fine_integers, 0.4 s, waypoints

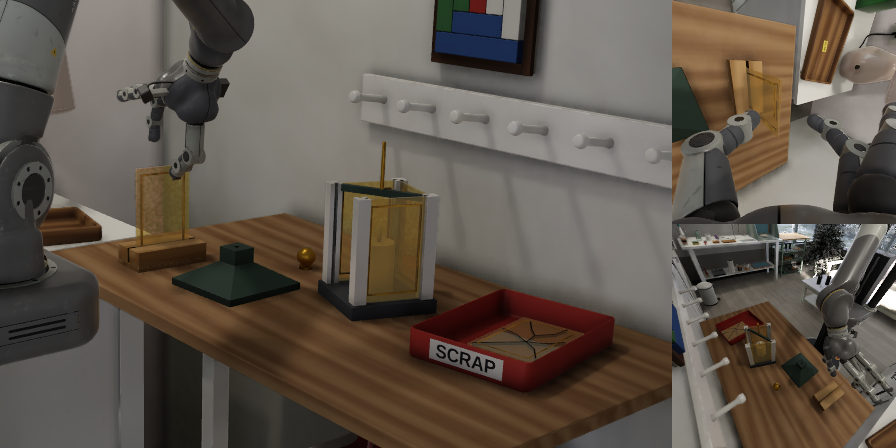R 540 365 205, 1 57 -82, 3 82 57, 65, tips 0 -45 176, 30 124 157, 0 43 178, -30 125 157. Camera -472 -1190 561, 65 72 -25, 75 -66 4
54027,36529,20539,510,29926,9396,6466,0,-4515,17643,3034,12435,15710,0,4281,17827,-3034,12492,15667

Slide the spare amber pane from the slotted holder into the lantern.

54036,36453,20148,707,29889,9420,6162,0,-4204,17645,3034,12420,15728,0,4014,17825,-3034,12450,15738
